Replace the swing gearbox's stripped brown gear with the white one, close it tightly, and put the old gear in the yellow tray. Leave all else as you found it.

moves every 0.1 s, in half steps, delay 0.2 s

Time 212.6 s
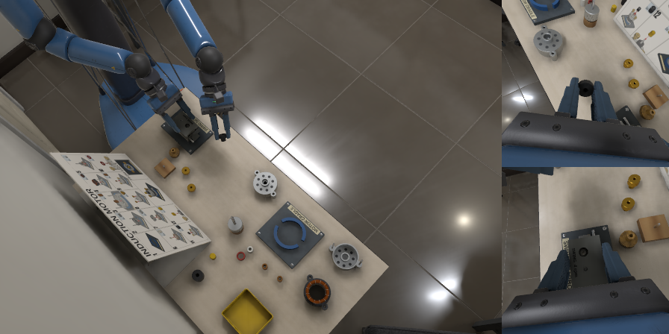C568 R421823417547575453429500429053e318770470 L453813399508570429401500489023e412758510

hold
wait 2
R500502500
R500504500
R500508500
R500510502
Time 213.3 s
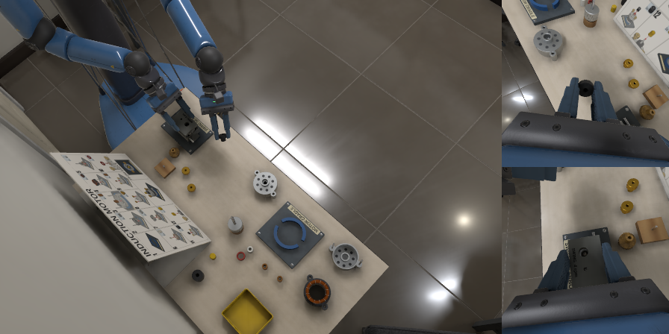C568 R421822417547575453429500429053e318770470 L453813399508570429401500489023e411758510

R500510502
R500508500
R500510500
R498510500
R498510500
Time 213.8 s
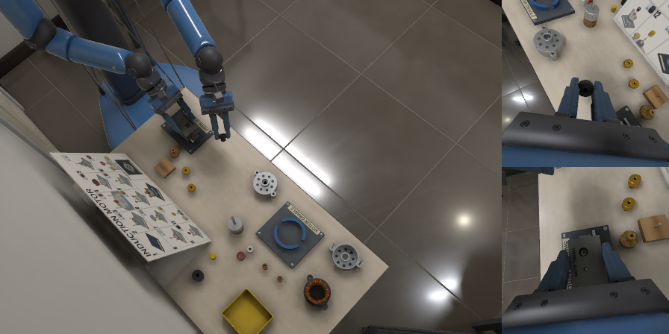C568 R421825417547575453429500429053e319770470 L453813399508570429401500489023e411758510

hold
R500502500
hold
hold
R500502500500500500517
hold
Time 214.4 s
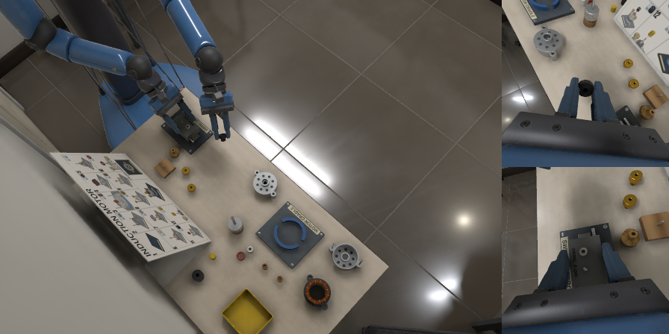C568 R421827417548574453429500429053e319770470 L453813399508569429401500489023e411758510

hold
hold
hold
hold
R500488500
R500472500
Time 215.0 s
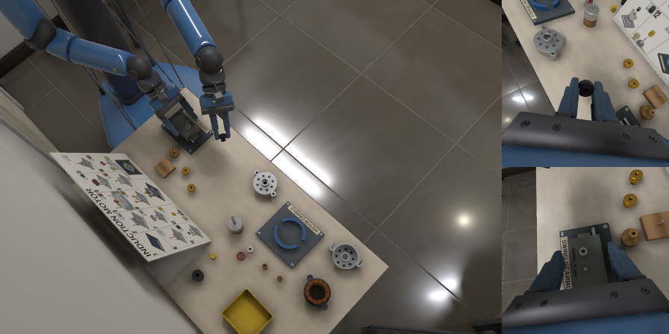C568 R421827417547574453429500429070e319770470 L453813399508570429401500489023e411758510

R494454501 L489500507504502501500
R484438500500502500500 L471502517516504500500
R460444496500504500500 L453504528529504501500
R426472494500508500500 L439504538539506501500
R405494493500512500500 L432502542544508502500
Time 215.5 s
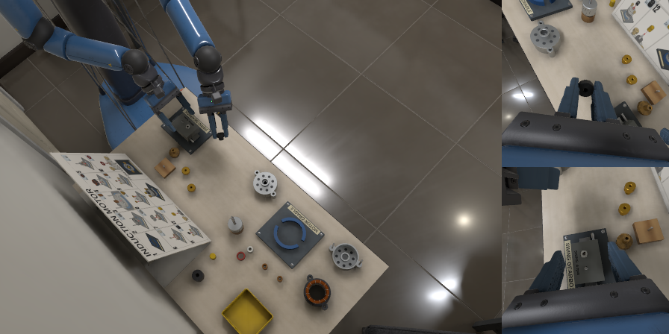C568 R418816416547574452429500430070e314770472 L449814401507575435400501491023e409759511

R401502492500512500500 L429502544546508503500
R401504492500512500500 L429502544546508503500
R401504492498512500500 L431500546546508501500
R403504491498512500500 L433504545546508501500
R403504491500510500500 L434514543544508502500
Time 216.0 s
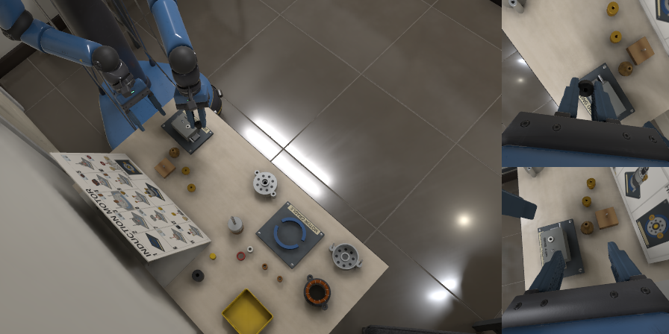C568 R392814414542574448422500438070e295766483 L430814413502595470400501498023e404758506

R412502493500510500500 L449528533533506502500
R431502495498508500500 L473538517519502501500
R458502496498506500500 L491534506
R485500498
R498500499
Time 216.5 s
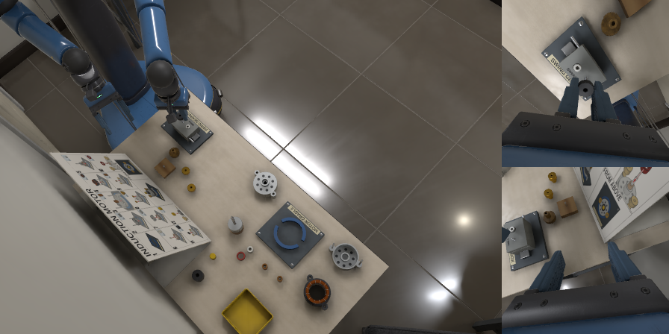C568 R369815412537574444417500445070e287761497 L417821422500600500400500503023e401754500

L500500500
hold
L498502500
L498506500
L498508500500520500500
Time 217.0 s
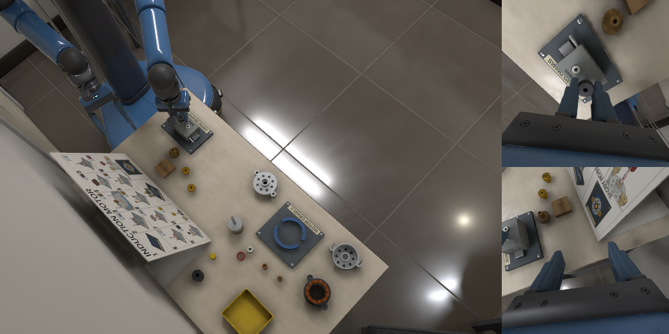C568 R368815412537574444416500445070e287761498 L417822422500600499400500503023e401754500

L500508500500552500500
L500508500500574500500
L500508500500580500500
L498506500502582500500
L498502500502582500500
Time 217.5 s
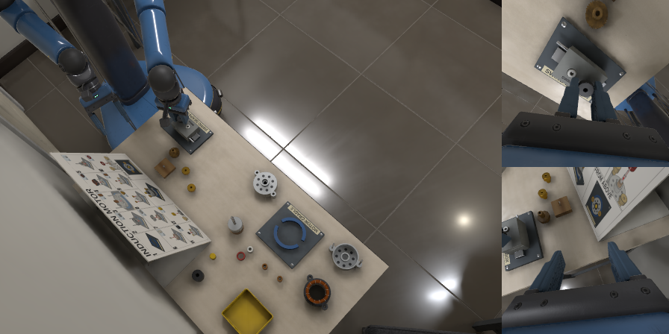C568 R368815412537574444416500445070e287761498 L417825422500600499410500544023e401754499

L498502500500562500500
L498502500500530500500
hold
hold
L496502501500548500500
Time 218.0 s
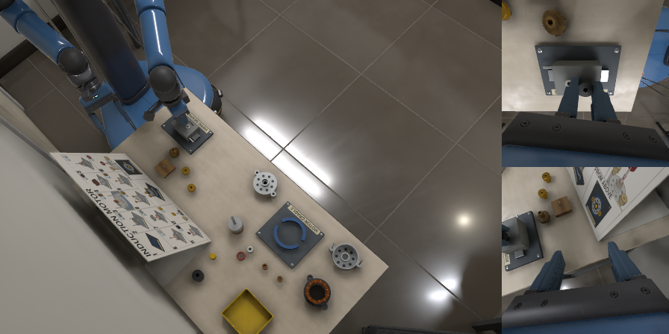C568 R368815412537574444416500445070e287761498 L417825422500600500444500583023e401754499

L496502501500596500500
L496502501500612500500
L496502501500616500500
L496502501500616500500
L497502503500614500500
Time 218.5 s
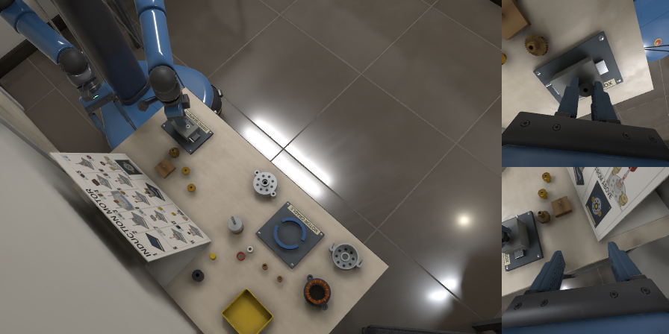C568 R368815412537574444416500445070e287761498 L417825422500600500510500599023e401754499

L497502503502614500500
L497502503502616500500
L497502503500616500500
L497502503500614498500
L497502503500614498500
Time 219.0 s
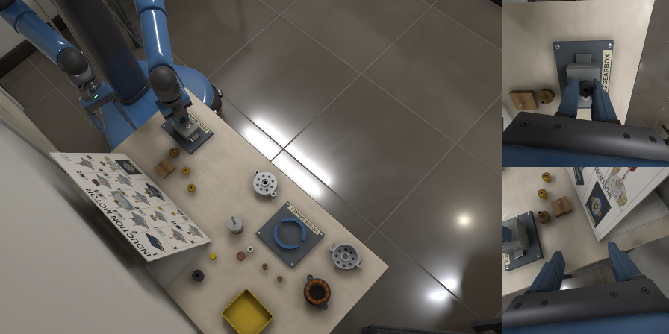C568 R368815412537574444416500445070e287761498 L417825421500600500594500535023e401754499

L499502502501616498500
L499502502501616498500
L499502502501614498500
L499502502500614500500
L499502502500614500500
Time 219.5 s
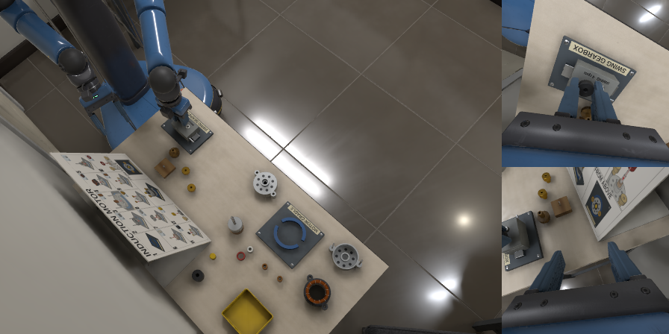C568 R368815412537574444416500445070e287761498 L417825421500600500573500432023e401754499

L499502502500616498500
L500502502500616498500
L500502502500614500500
L500502502500614500500
L500502500500616498500
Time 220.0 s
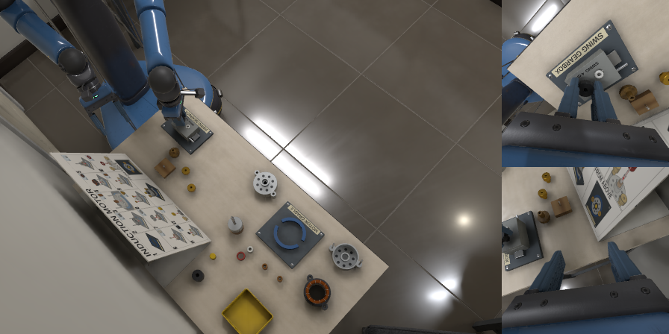C568 R368815412537574444416500445070e287761498 L417825422500600500472500404023e401754499

L500502500500608500510
L500502500500566500508
R500500500
L498502500500504500500
L500500500500492500500
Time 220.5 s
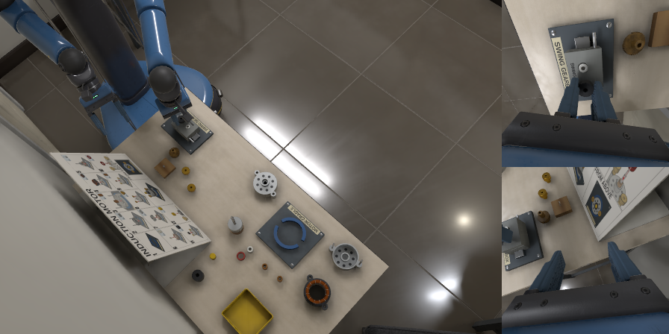C568 R368815412537574444416500445070e287761498 L417825422500600500410500457033e401754499

L500498500500450500500
L500498500500406500500
L500500500500388500500
L500500500500384500500
L500498500500382500500
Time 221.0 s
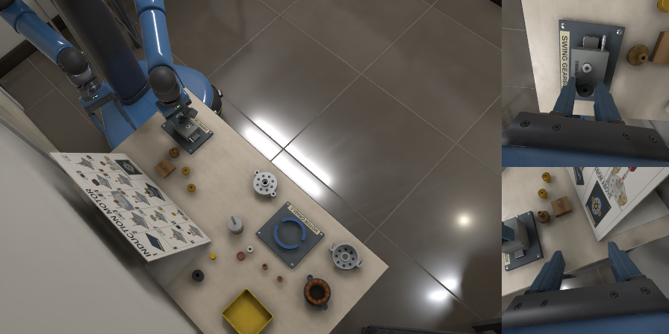C568 R368815412537574444416500445070e287761498 L417825422500600500448500414031e401754499

L500498500500382500500
L500500500500384500500
L500500500500384500500
L500500500500384500500
L500500500500384500500
